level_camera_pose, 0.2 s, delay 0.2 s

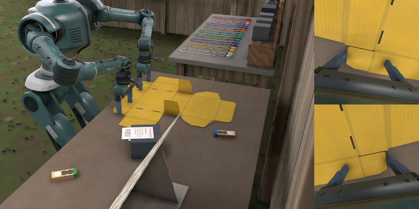R -140 734 1358, 2 100 2, -32 2 -95, 110. L -59 733 1605, -1 100 -3, -32 -3 -95, 110. Base. Camera 747, 0 47 88, 100 -1 0
R465683590502600502468502405110 L485683651499600497468497405110 B500500500

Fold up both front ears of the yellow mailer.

R465681591499600494469494405110 L485681650501600505468505405110
